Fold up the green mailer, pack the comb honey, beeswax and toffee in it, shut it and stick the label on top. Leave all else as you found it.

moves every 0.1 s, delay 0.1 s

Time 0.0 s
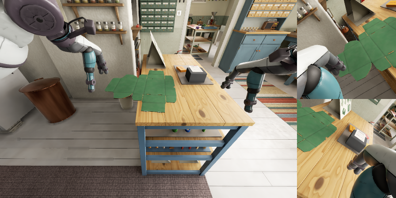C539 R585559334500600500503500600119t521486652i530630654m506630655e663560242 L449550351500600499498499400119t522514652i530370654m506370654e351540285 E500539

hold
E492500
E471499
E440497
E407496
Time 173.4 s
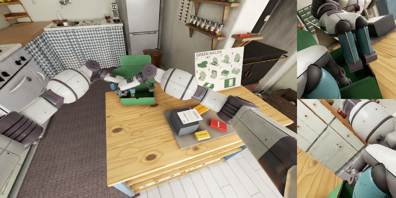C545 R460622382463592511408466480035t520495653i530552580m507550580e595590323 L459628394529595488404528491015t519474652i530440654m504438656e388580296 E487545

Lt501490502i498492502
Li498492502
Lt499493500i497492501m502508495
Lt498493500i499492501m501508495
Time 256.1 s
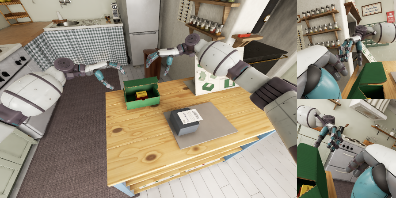C545 R514591415461591490408462511105t521495653i530621655m505621654e613565324 L453590385564577499439550439088t521496653i530388654m506388654e361580269 E487545

R479504526505485488500 L495476489507488512500
R477505526505485488500 L502481492503489514500
R470508520505487487500e439475525 L509486498498490514500
R460511510504491486500e447478518 L515492503493492514500
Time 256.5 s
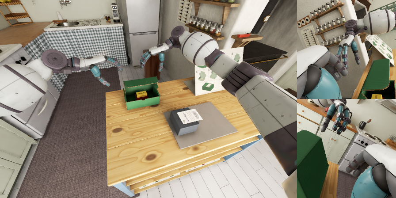C545 R505593425478597489403477489105t521495653i530621655m505621654e587557338 L453583383548587512441542431088t521496653i530388654m506388654e352566266 E487545

R452513499504496486500e457486513 L519495506490493514500
R448514491504499487500e466493507 L521496507488494514500
R455522487503501490500e477502503 L522497508488494514500
R470536487502501494500e488513500 L523498508488494514500
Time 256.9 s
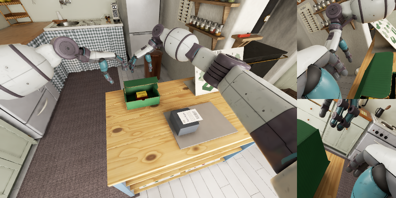C545 R486600424496600492401495485105t521495653i530621655m505621654e572554342 L460582386529596501441518421088t521496653i530388654m506388654e358553279 E487545

R487549490501501497500e499522496 L523499508488494514500
R497554492e504526494 L523498509488495514500
R502543494 L523498509487495514500
R502522496 L522499508487495513500
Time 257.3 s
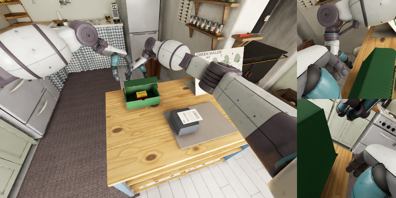C545 R483620420499600493401498486105t521495653i530621655m505621654e571563340 L468582388510598484447492416088t521496653i530388654m506388654e371542293 E487545

L522499508488494513500
L521499508488494514500e543474532
L522500508488495514500e546475531
L523500509488495514500
